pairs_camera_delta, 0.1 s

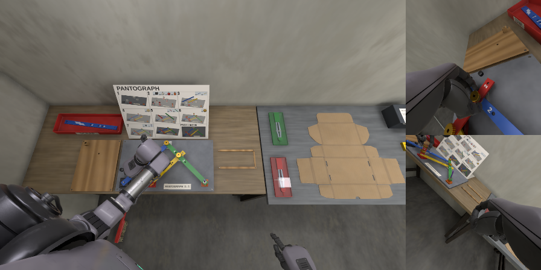R 273 418 664, 0 38 93, -18 -91 37, 0, tips 33 78 95, 26 110 121, 5 40 64, -11 37 59, -27 36 54. L -308 154 899, 0 37 93, 92 -37 14, 28, tips 15 -25 124, 22 -68 125, 5 -69 125, -11 -40 66, -27 -38 59. Base. Head 35 68. Camera 939, 0 -38 -93

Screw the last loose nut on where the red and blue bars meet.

R: position x=+0 y=+0 z=+0 rotation rx=-0.1 ry=+0.0 rz=+0.0 thumb thumb_x=+0 thumb_y=+0 thumb_z=-1 index index_x=+0 index_y=+0 index_z=+0 middle middle_x=+0 middle_y=+0 middle_z=+1 ring ring_x=+0 ring_y=+0 ring_z=+0 little little_x=+0 little_y=+0 little_z=+0 | L: position x=+0 y=+0 z=-1 rotation rx=-1.0 ry=-6.4 rz=-15.6 grip=-1 thumb thumb_x=+0 thumb_y=-2 thumb_z=+0 index index_x=+0 index_y=+1 index_z=+0 middle middle_x=+0 middle_y=+1 middle_z=+0 ring ring_x=+0 ring_y=+0 ring_z=+0 little little_x=+0 little_y=+0 little_z=-1 | base forward=+0 left=+0 turn_left=+0.0
